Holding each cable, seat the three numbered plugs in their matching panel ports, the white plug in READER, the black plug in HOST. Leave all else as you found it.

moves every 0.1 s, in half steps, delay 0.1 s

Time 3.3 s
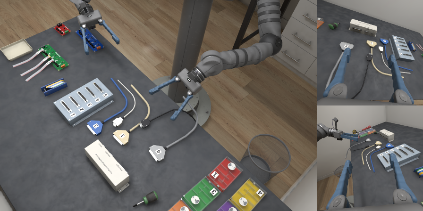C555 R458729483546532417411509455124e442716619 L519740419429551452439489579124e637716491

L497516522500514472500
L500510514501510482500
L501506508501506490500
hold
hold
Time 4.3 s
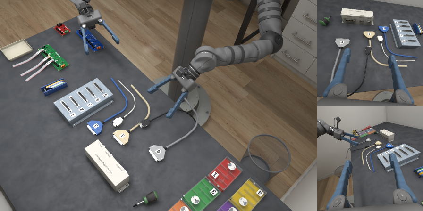C555 R458729483546532417411509455124e442716619 L517745423435564459447500584123e634710487

L495538493500502500460
L495538495500502500460e486518510
L495538495500502500460
L493538495500502500460
L493538495
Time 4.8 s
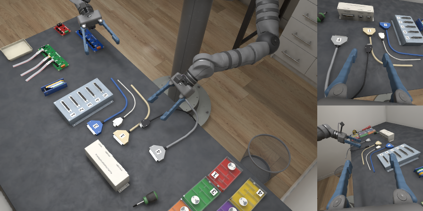C555 R458729483546532417411509455124e442716619 L516753422435564460448500585084e631713489

L495538495500502500500
L497538495500502500460
L499538496500502500470
L498538498
L500538500
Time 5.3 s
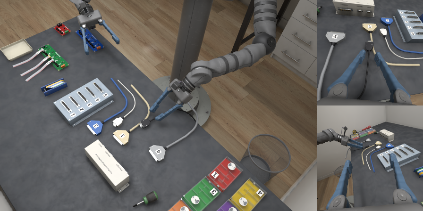C555 R458729483546532417411509455124e442716620 L515760421434564461449500586023e629715490

L500528502
hold
L500504500
L500504500500500500478
hold
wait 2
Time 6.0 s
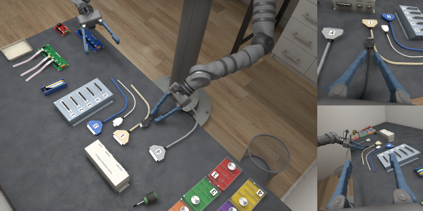C555 R458729483546532417411509455124e442716619 L515765421434564461449500586022e628716491

hold
hold
hold
hold
L498484500
L498466500
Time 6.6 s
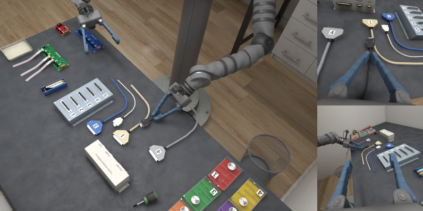C555 R458729483546532417411509455124e442716619 L515765421434564461449500586003e628717491

L500450500
L500444500
L500446500
L500446500
L500448500
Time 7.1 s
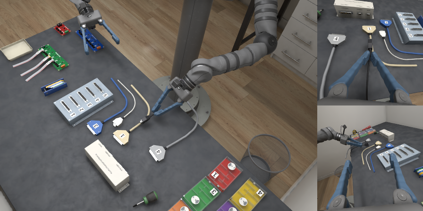C555 R458729483546532417411509455124e442716619 L515755421434564461449500586003e630713489

L500452500
L500466500
hold
hold
hold
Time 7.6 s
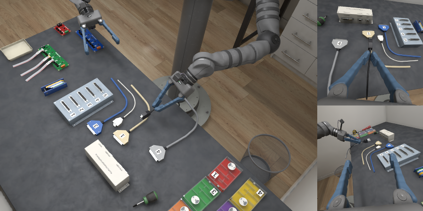C555 R458729483546532417411509455124e442716619 L515748421434564461449500586003e631710487

hold
L496512483500498500500
L495522465500496500500
L493532452e463504503
L493534448500496500500
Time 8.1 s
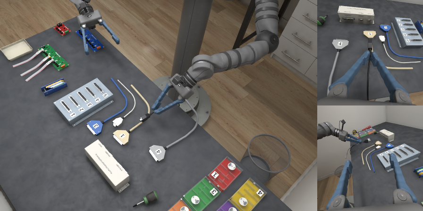C555 R458729483546532417411509455124e442716619 L514750418434564461449500586003e629709486

L493536448498494500500
L493536448498494500500
L495534455498492500500
L496530461500488500500
L498526469500484500500
